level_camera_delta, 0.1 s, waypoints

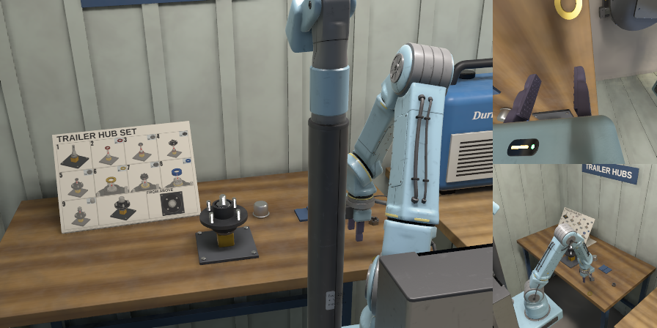R 257 708 1171, 0 100 0, 16 0 -99, 50. Base. Camera 791, -2 39 92, 100 4 0

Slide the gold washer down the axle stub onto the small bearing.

R540519491501499500500 B500500500
